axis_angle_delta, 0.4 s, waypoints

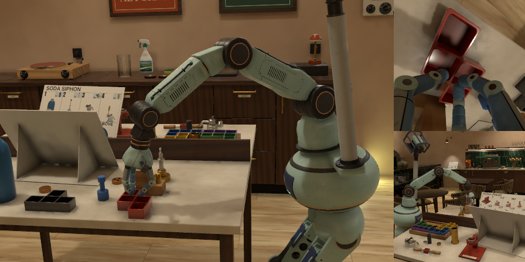R 595 272 908, 21 -3 -98, 96 -17 21, 12, tips 0 -27 147, 7 3 146, -7 3 146. Base. Camera 353 1673 1493, 2 -96 -27, -100 -1 -4

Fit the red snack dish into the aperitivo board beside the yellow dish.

position: 0.5 0.2 -0.9; rotation: -0.23 -0.38 0.90 0.7; gripper: 1.0; index: -0.1 0.0 -0.1; middle: 0.2 0.0 -0.1
base: 0.0 0.0 0.0
